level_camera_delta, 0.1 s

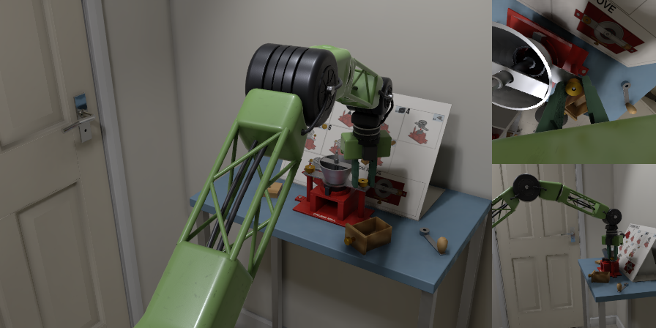R 266 737 1320, 0 100 1, 99 0 10, 29. Base. Camera 832, -1 45 89, 100 3 0

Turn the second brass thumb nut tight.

R500500501500470499500 B500500500
